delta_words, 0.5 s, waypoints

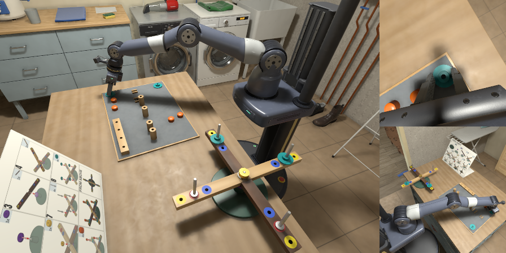R -400 604 925, -37 93 -5, -14 0 99, 36. Base. Camera 636, 1 67 74, 100 -2 0

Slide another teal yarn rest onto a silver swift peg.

R down 2 away 1 close 35 B500500500
